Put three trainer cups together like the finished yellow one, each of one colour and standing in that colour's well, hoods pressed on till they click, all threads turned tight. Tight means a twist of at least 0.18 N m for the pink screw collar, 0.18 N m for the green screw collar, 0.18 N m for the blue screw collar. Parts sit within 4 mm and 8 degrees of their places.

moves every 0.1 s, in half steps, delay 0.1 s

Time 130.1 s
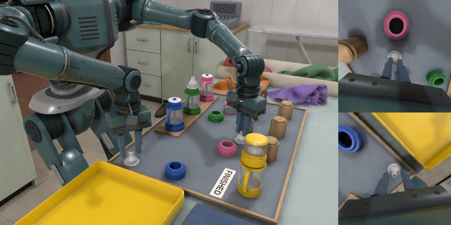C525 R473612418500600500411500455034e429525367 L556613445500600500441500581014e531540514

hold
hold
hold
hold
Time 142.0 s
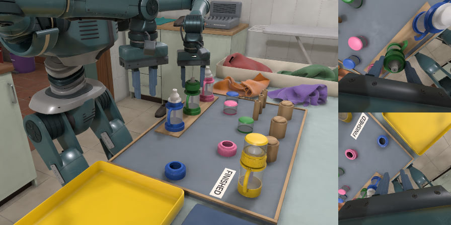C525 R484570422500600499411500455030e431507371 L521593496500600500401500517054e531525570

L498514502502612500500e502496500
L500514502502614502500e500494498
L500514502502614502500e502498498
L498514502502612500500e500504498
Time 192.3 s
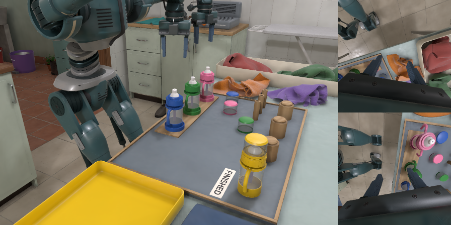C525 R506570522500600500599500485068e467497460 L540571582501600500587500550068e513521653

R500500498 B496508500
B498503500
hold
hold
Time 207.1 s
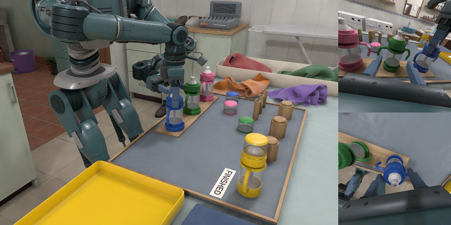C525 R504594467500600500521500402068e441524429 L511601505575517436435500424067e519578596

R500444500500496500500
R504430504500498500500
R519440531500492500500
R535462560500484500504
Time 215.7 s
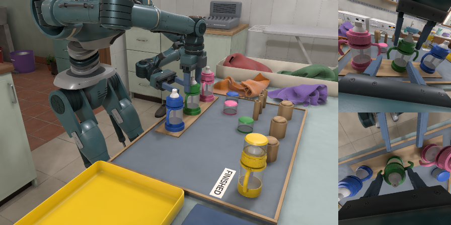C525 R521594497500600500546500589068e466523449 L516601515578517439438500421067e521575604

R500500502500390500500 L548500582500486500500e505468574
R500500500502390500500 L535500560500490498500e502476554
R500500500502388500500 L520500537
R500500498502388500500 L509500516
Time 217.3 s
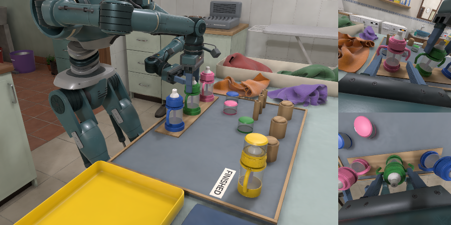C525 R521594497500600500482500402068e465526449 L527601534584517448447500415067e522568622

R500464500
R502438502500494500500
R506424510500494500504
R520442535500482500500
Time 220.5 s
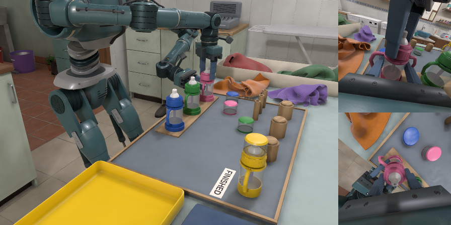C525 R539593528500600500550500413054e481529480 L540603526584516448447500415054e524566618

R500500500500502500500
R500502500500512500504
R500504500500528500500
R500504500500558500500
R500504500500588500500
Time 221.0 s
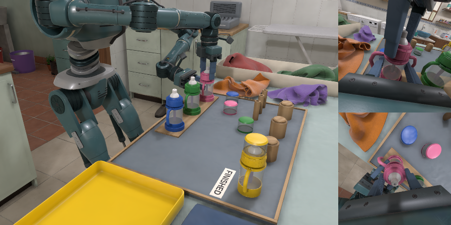C525 R539593528500600500536500407054e481529480 L540603526584516448447500415053e524566618

R500504500500602500500
R500504498500604500500
R500504498500604500500e502492502 Le500502500
R500504498498606502500
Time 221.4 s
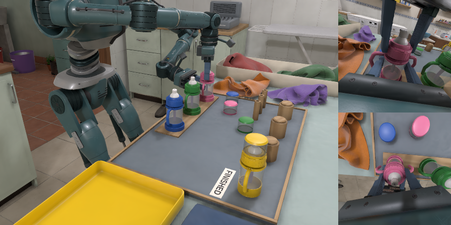C525 R539594528500600501463501407054e481528480 L540603526584516448447500415053e524566618

R500504498498604502500
R500504498498604500500
R500506498498604500500
R500504498500606502500
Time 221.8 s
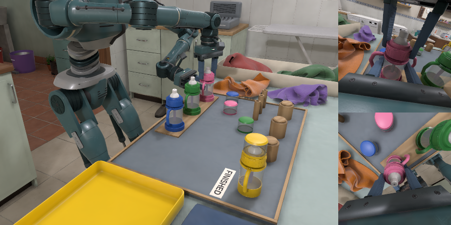C525 R539594528501600500408501461054e481527481 L540603526584516448447500415053e524566618

R500504498500604502500
R498504498500604502500
R498504498498604502500 L500500502500500500500
R498504498498604502500
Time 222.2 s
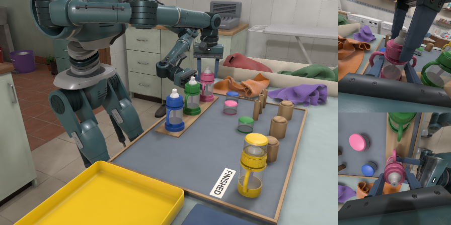C525 R539594528501600501407500536054e481527481 L540603526584517448447500415053e524566618

R498506498500604502500
R498506498500604502500
R498506498500604502500
R498506500500604502500
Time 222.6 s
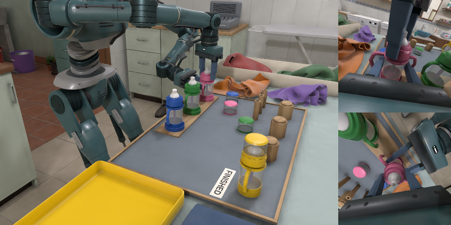C525 R539594528500600500459500591054e481526481 L540603526584517448447500415053e524566618

R498506500500604500500
R498506500500604500500
R500506500500604502500
R500506500500604502500
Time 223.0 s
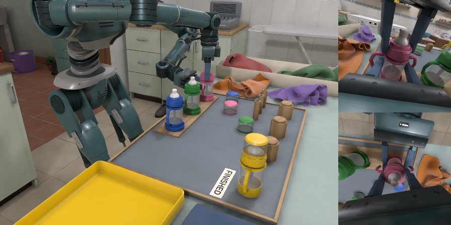C525 R539594528501600500526500597054e481525481 L540603526584516448447500415053e524566618

R500504500500606500500
R498504500500606500500e500486502
R500504500500604500500
R500504498500606500500
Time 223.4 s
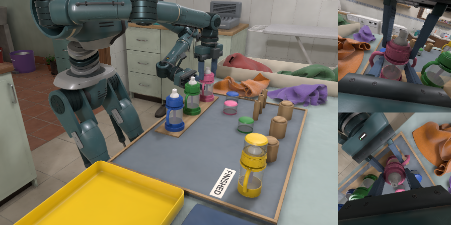C525 R539594528500600500591500542055e481523482 L540603526583517447446500416054e524566619

R500504500500606500500 L500500500
R500504498498598502500
R500502500500564502500
R500502500500526500500
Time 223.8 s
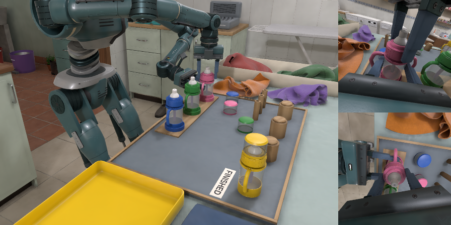C525 R539595528500600500596500473055e481522483 L540603526583517447446500416054e524566619

hold
hold
R500502498500530502490
R500502498500552502500
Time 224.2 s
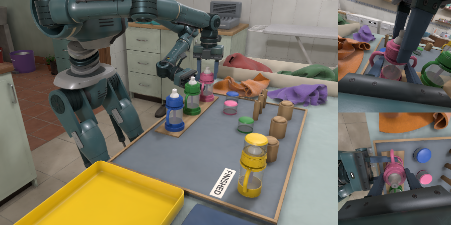C525 R539595528500600501594500466054e481521483 L540603526583517447446500416054e524566619

R502502500500538500500
hold
hold
hold
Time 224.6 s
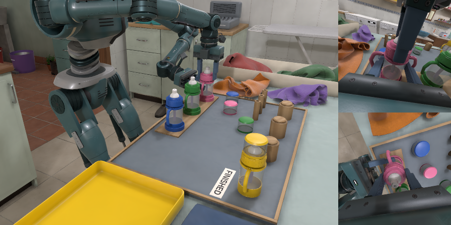C525 R538595528500600501585500448053e481521483 L540603526583517446445500416054e524565619

hold
R500502498500506500515 L500500502500494500513
hold
R500500502
hold
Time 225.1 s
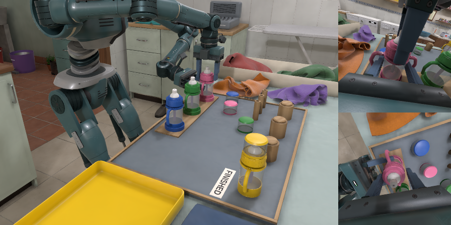C525 R539595528500600500584500446068e481521483 L539603527584517448447500415066e524566618

R500498502
R500496500 L500500500500500500500
R500486500 L490498506
R500472500 L473496517e500500506
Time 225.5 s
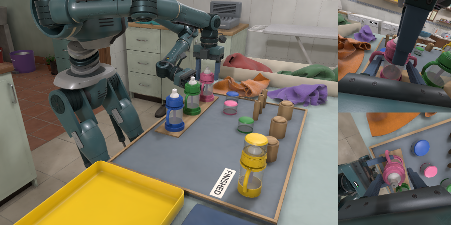C525 R538594528500600501584500446068e481520483 L539603527584517448447500415067e524566619

R500450498 L457492526
R496424494500496500500 L448488534
R483422473500490500500 L456494542500496504503
R465446440500482500500 L480504551497490512500
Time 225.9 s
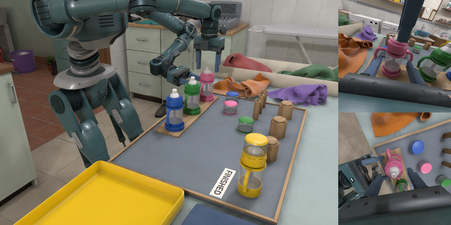C525 R538581527500600500585500448068e479512478 L530602533584518448448499415067e522568622

R452468418500478502500 L503514558497484520500
R446476410500474502500 L519518563497478526500
R444478411500474500500 L525518563499474528500
R444480411500474500500 L527516559499474528500e499474534
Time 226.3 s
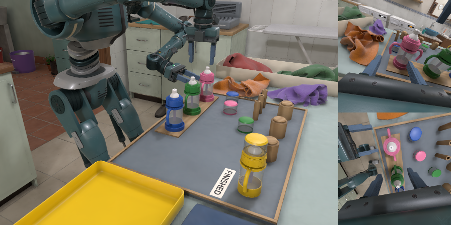C525 R527574509500600500593500463068e469506459 L531605546586530459460490409070e520564632

R444480409500474502500 L530512557501474526500e501470530
R446480412500474502500 L532508551501472526500
R453488426500478502500 L534504548501472526500
R468504449500484502500 L534500544503472524500
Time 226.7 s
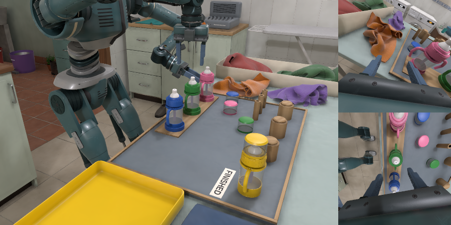C525 R516569490500600501598500482068e455504443 L537607558585548477483484403070e519558638

R483510469498466500500 L534496540503472524500
R493508488500428500500 L533492533501472526500
R498502498500400500500 L531486527499472526500
R500500500500390500500e502510498 L531482523499472526500
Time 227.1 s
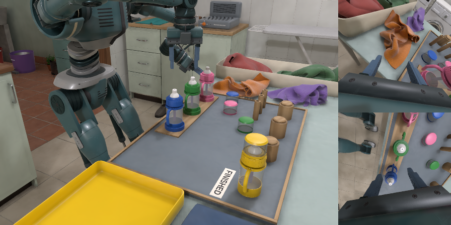C525 R512571484500600501598500521068e452507439 L544606566577564495506484401070e520552641

R502500500500390500500 L529478521497472526500
R500500500500390500500 L523472517495472526500
R500500500500414500500 L520468511493474526500
R500500500500458500500 L518464509491474526500
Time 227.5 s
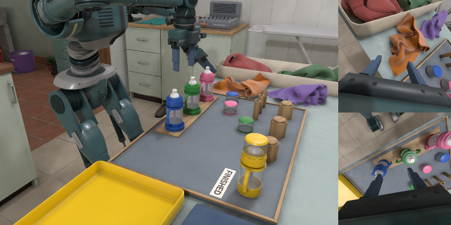C525 R512570484500600500552500585068e453510439 L550600570563578507530484406070e522547641

L514462509491474526500
L510460506489474526500
L506460506487474523500
L504458506487474523500
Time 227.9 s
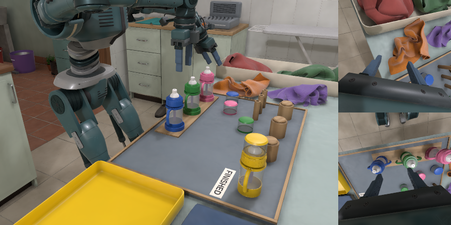C525 R512571484500600500543500590068e453510439 L553591572545589511551485415070e523543642

L502458506487476523500
L500458506487474525500
L496458508487474525500
L494460510487476523500
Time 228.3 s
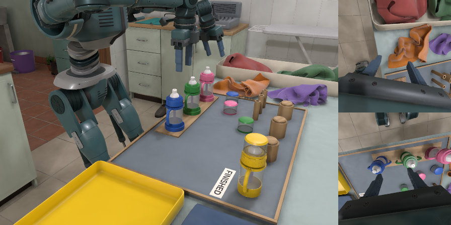C525 R512571484500600500543500590068e453510439 L553582573526596508569488429070e523539642

L491462512487476523500
L489464512489476526500
L491468512491478522500
L493476512493482518500
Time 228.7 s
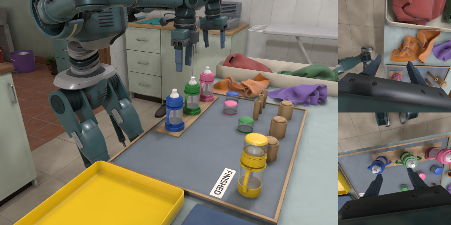C525 R512571484500600500543500590068e453510439 L551573576507600502582495443070e522537644

L496486508495488512500
hold
hold
hold
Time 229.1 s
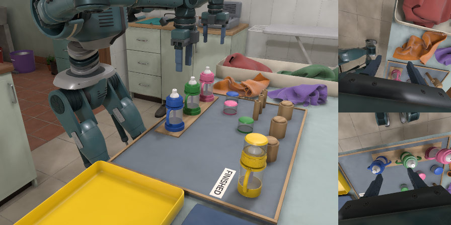C525 R512571484500600500543500590068e453510439 L550571577500600499586500449070e522536644

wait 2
B503504500
B508512500
L502502502 B513521500
B517527500
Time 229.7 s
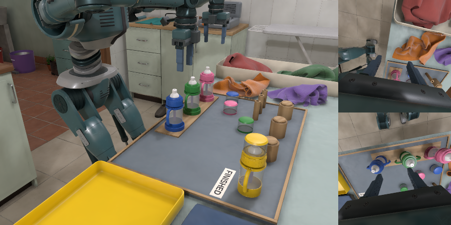C525 R516570486500600500543500590068e458510441 L554571579500600500586500449070e527536647

B519529500
B520529500
B518526500
B513521500
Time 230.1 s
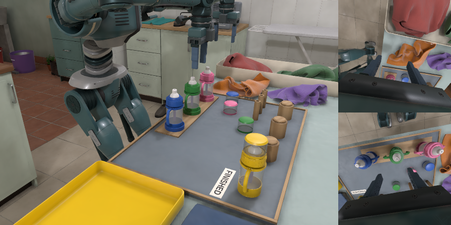C525 R529571493500600500543500590068e471510448 L567571586500600499586500449070e540536654

B508513500
hold
hold
hold
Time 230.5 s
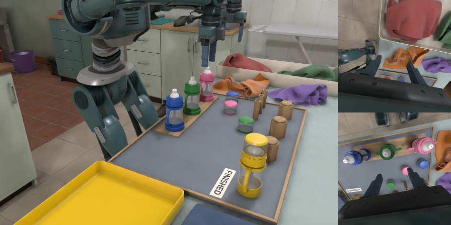C525 R534571496500600500543500590068e474510450 L572571589500600499586500449070e544536656

hold
hold
hold
R502500502
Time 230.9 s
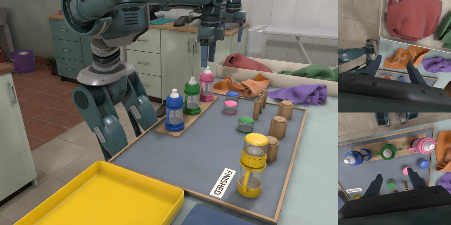C525 R534571496500600500543500590068e474510450 L572571589500600500586500449070e543536656

R512504511500498500500
R525510521500494500500
R541530534500490500500
R552548544500488500500
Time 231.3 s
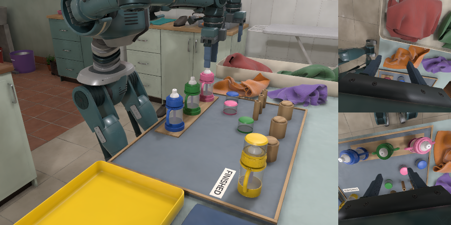C525 R539574500500600500539500592068e480512455 L572571589500600500586500449070e544536656

R556560548500486500500
R558562549500486498500
R558560549500486498500
R558560551500486498500
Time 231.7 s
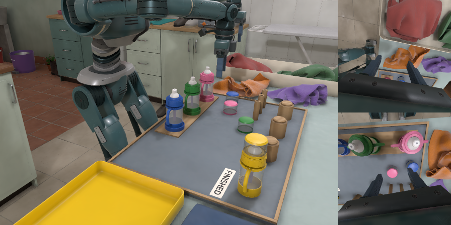C525 R552587511499600500530500596068e492520467 L572571589500600500586500449070e544536656

R558562551500486498500
R556560546500488498500
R544554536500490498500
R529544525500492498500
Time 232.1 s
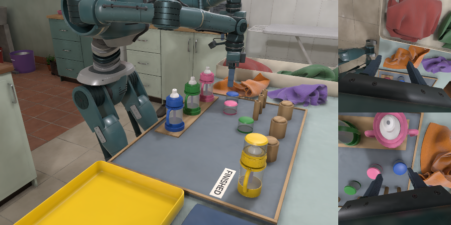C525 R563600521500600500521500598068e500530483 L572571589500600500586500449070e544536656

R515528513
R506512502500498500500
hold
hold
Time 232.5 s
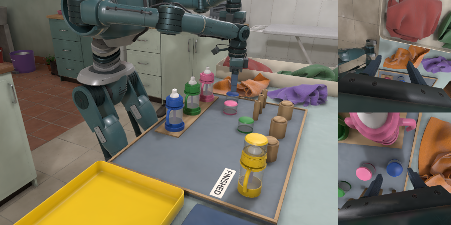C525 R565603523500600500518500598068e501533487 L572571589500600500586500449070e544536656

hold
R500518498
R502536498
R502544500
R502538502500500498500
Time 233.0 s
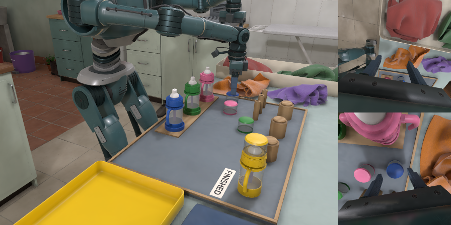C525 R565609522500600500518500598068e501536488 L572571589500600500586500449070e544536656

R500528500
R500514500
R500506500
hold
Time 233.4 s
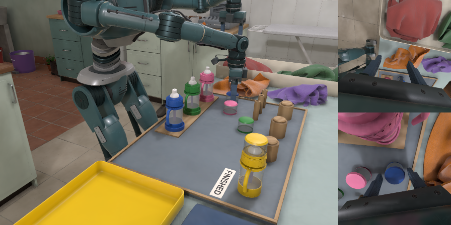C525 R565614523500600500518500598068e501538489 L572571589500600500586500449070e544536656

hold
R500500500500500500477
hold
hold
hold
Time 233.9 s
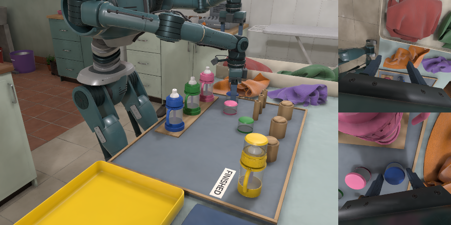C525 R565614522500600500518500598055e501539489 L572571589500600500586500449070e544536656

hold
hold
R500496500
R498480498
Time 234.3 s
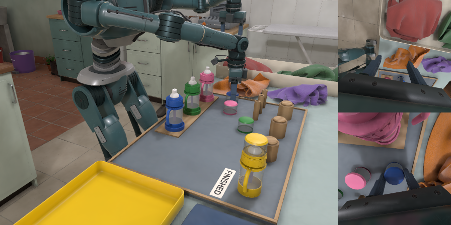C525 R565614523500600500518500598049e501538489 L572571589500600500586500449070e544536656

R496460496
R491438486
R481422469 L500500496
R468424451 L497498480
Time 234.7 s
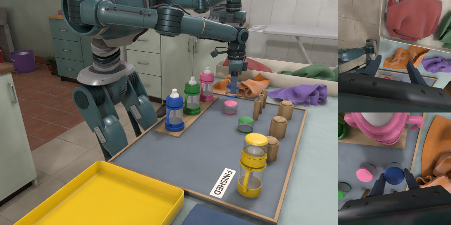C525 R563601519501600500518500598049e499530481 L572571588500600499586500449070e544536656

R459436436 L492500458502500500500
R451448426 L487514429
R443460423500500502500 L484528407e539506428
R437464425 L482536397e538508420
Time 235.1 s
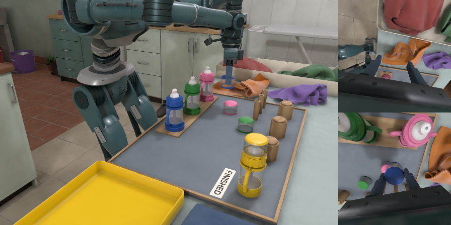C525 R553589503501600500518500598049e489522464 L569574574500600501586501449070e551538644

R435466427 L485536395e532518413
R433468431 L482538397e524526413
R427470435 L482538399e518524411
R423470439 L482538397e512522406
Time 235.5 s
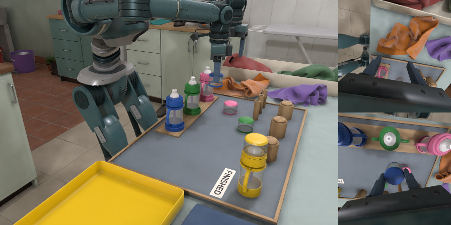C525 R538582488501600500518500598049e474517448 L566582551500600501586501449070e557543624

R420470442 L482536397e506518406
R418470446 L482538397498500500500e500516406
R414470448e410486462 L484538397
R414472450e405486468 L484536397
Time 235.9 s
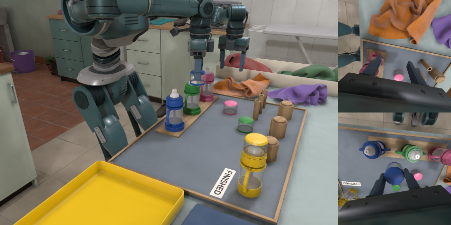C525 R520575476501600500518500598049e455514438 L562591529500600501586501449070e557547603

R416480452 L482536397
R434500463 L482536397
R455516476 L484538401
R479518487 L489538421
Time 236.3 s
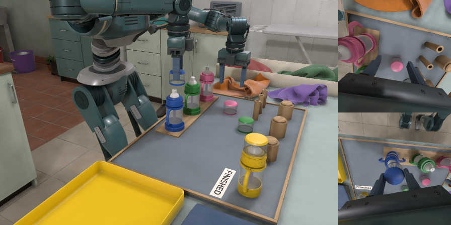C525 R505574467501600500518500598049e438515433 L559599506500600501586501449070e551549581

R494510496 L492538444
L497526470
hold
L500502500
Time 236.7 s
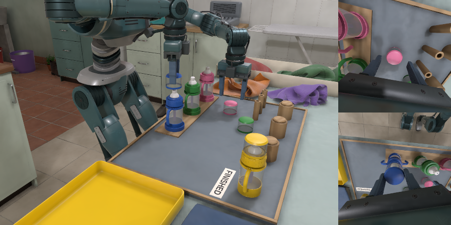C525 R504576467500600500518500598049e437515433 L557604498500600500586500449070e547550573

hold
hold
hold
R502514500 L500516500
R504528500 L498534500
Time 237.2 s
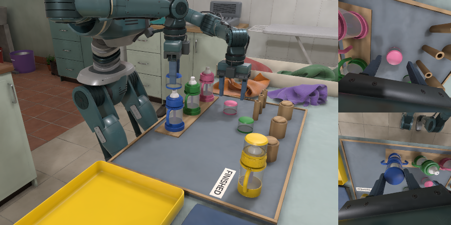C525 R504576467501600500518500598049e437516433 L557604498500600500586500449070e547551573

R502534500 L498542500
R500530500 L500538500
R500524500 L500528500
R500516500 L500514500500500500476
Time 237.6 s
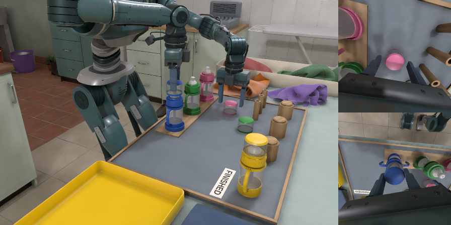C525 R505583467500600500518500598050e438518433 L557613498500600500586500449070e545554573

R500512500 L500506500
R500508500
hold
R500502500500500500514
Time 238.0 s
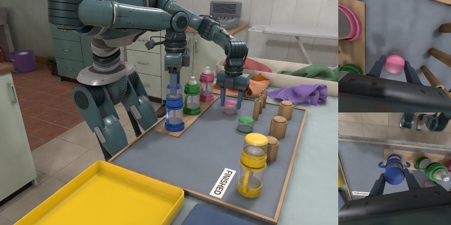C525 R505585467501600500518500598050e438519433 L557614498500600500586500449050e545554573

hold
hold
hold
L500496500
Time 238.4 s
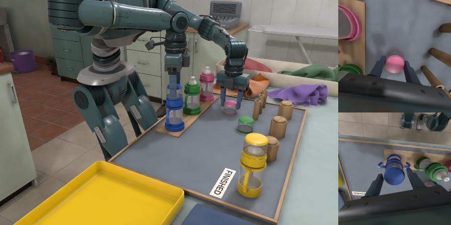C525 R505585467500600500518500598064e438519433 L557614498500600500586500449049e545555573

L500482500
R500498500 L500462500
R500488500 L500436500
R500476500 L500412500e516456501
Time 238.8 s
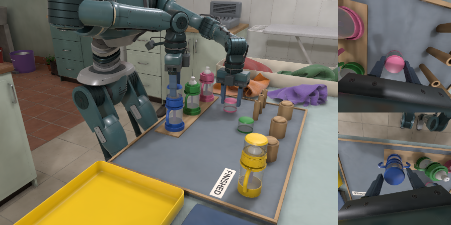C525 R505585467500600500518500598064e438519433 L557608498500600500586500449049e546551573

R500470500 L498400502e518446503
R500470500500500500462 L496396508e516450505
R500480500 L485402521
L474414539
